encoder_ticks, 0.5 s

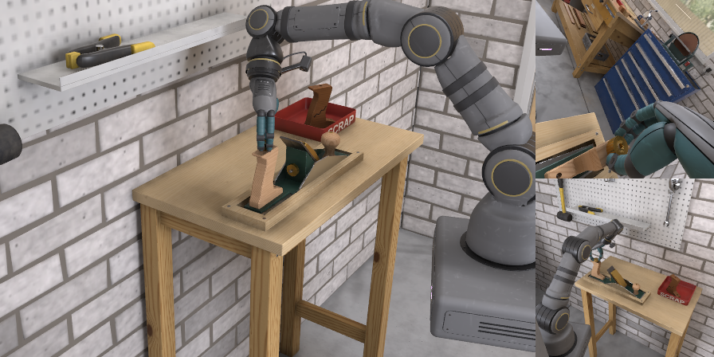R joints 18 35 3 67 32 94 -115, 502 -34 142, 0 0 -100, -13 99 0, 20, tips 13 23 104, 20 56 105, 5 56 105. Torso joints 442. Base. Camera 247 1173 669, 18 -88 -44, -98 -22 3
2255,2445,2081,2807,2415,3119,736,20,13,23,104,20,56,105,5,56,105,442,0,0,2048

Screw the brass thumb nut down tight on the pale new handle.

2225,2206,2021,3151,2509,2721,1093,3,14,35,101,19,51,104,5,50,102,442,0,0,2048
